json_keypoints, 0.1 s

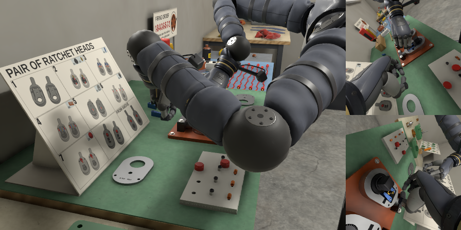R 384 69 64, 50 0 -87, -1 100 0, 0, tips 18 37 106, 19 56 108, 6 43 74, -10 40 66, -22 39 60. L 430 223 103, -1 0 -100, 0 100 0, 0, tips 18 -38 106, 19 -56 108, 6 -43 74, -10 -40 66, -22 -39 60. Base. Camera 195 964 422, 27 -89 -37, -96 -29 0
{"right": {"points": [324.4, 68.8, 168.5, 384.4, 58.9, 64.5, 384.3, 78.9, 64.5], "thumb": [17.9, 37.4, 106.3], "index": [18.9, 56.3, 108.2], "middle": [6.2, 43.4, 74.2], "ring": [-9.8, 40.4, 66.4], "little": [-21.6, 39.1, 60.1]}, "left": {"points": [430.8, 223.4, 223.2, 429.9, 233.0, 103.2, 429.9, 213.0, 103.2], "thumb": [17.7, -37.7, 106.0], "index": [19.0, -56.2, 107.6], "middle": [6.3, -43.1, 74.3], "ring": [-9.8, -40.2, 65.7], "little": [-21.5, -39.1, 59.8]}, "base": [0.0, 0.0, 0.000]}

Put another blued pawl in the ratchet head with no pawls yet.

{"right": {"points": [323.7, 68.6, 194.4, 383.5, 58.8, 90.4, 383.4, 78.8, 90.3], "thumb": [17.9, 37.5, 106.4], "index": [18.8, 56.5, 108.4], "middle": [6.1, 43.4, 74.3], "ring": [-9.8, 40.4, 66.5], "little": [-21.5, 39.1, 60.2]}, "left": {"points": [430.6, 223.5, 223.2, 429.8, 233.1, 103.1, 429.8, 213.0, 103.2], "thumb": [17.7, -37.4, 106.1], "index": [19.0, -56.4, 107.7], "middle": [6.2, -43.1, 74.3], "ring": [-9.8, -39.9, 66.2], "little": [-21.4, -39.1, 59.9]}}
